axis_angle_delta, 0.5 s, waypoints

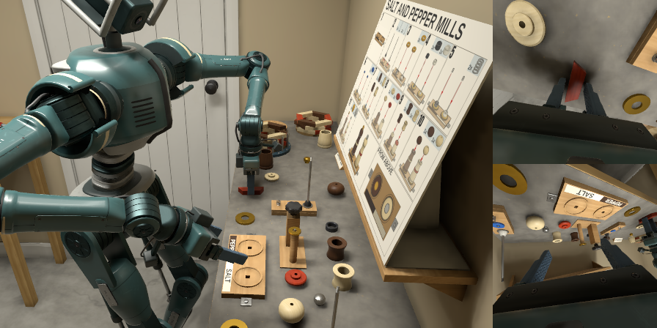R 406 -246 145, 51 60 -62, -77 64 -1, 94. L 319 189 21, 0 -1 -100, 34 -94 1, 36. Base. Camera 646 -853 662, -28 85 -45, 95 31 0

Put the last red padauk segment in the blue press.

right position: 0.0 0.0 0.0; gripper: 9.4
left position: 0.1 0.0 -0.5; rotation: 0.23 -0.97 0.00 0.1; gripper: 0.0
base: 0.0 0.0 0.0
